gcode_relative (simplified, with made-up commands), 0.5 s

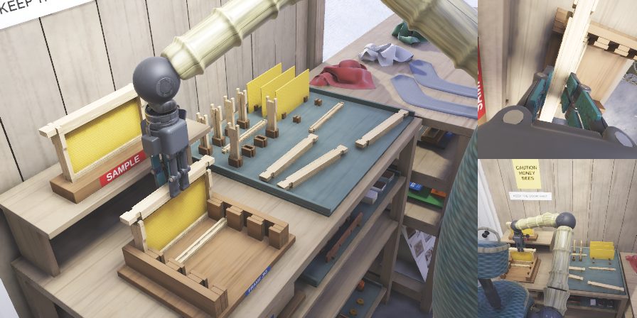R 706 162 1033, -1 1 -100, -100 -1 1, 26. Base. Camera 83 707 1614, 53 -65 -55, -80 -60 -5

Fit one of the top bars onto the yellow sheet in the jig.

G91 G1 X0.4 Y-0.7 Z-18.7 A0.0 B0.0 C0.0 S0.0
